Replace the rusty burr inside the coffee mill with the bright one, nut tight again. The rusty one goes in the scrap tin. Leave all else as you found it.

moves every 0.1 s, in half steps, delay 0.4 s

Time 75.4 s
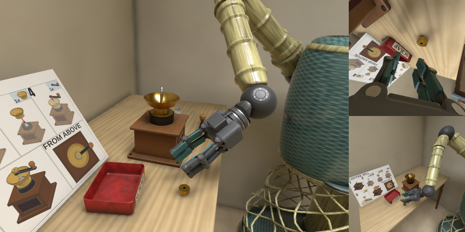C523 R510574358424557470551525418042e548463466

R499466524558456504500e558458500
R500468522556456503500e542468505
R499470524557456502500e527478513
R499472524555456501500e514488522
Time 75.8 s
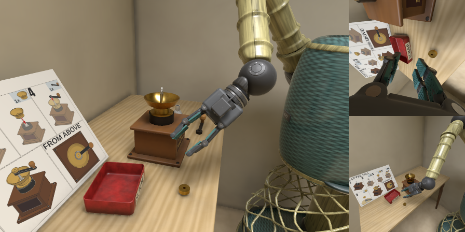C523 R510565362428565476567557452042e566446464

R499474524556452499500e491500536
R499474524556450499500e460520558
R498476526555450496500e456522557
R497478528555448494500e473514540
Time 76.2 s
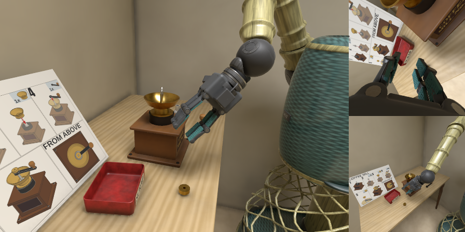C523 R510557369433573484572569510042e576438466

R499474524555444494500e484508532
R501476525555442494500e482512531
R497478528554442491500e480514530
R498480526552442490500e480516526
